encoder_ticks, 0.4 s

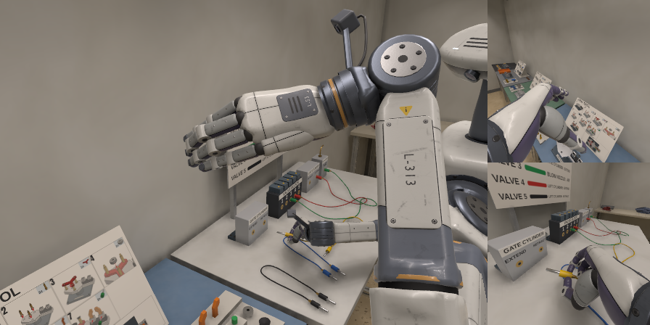R joints 18 17 -50 101 -35 -100 128, 541 -164 60, 61 -3 -79, 21 -96 19, 2, tips 18 34 106, 19 58 108, 6 45 63, -10 43 56, -22 42 51. L joints -56 85 127 133 76 -107 96, 343 433 615, 73 -16 -67, -41 -88 -24, 96, tips 15 12 123, 21 -106 124, 4 -106 125, -13 -107 122, -28 -104 102. Torso joints 813. Base. Camera 71 803 773, 52 -77 -37, -83 -56 -1
2254,2239,1478,3193,1651,912,3501,2,18,34,106,19,58,108,6,45,63,-10,43,56,-22,42,51,1405,3020,3493,3559,2918,828,3144,96,15,12,123,21,-106,124,4,-106,125,-13,-107,122,-28,-104,102,813,0,0,2048

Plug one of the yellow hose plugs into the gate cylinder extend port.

2427,2036,1527,2808,1680,813,3587,0,19,44,101,20,49,103,6,45,62,-10,43,56,-21,42,50,1406,3021,3495,3561,2919,827,3146,96,15,12,123,21,-106,124,4,-106,125,-13,-107,122,-28,-104,102,813,0,0,2048
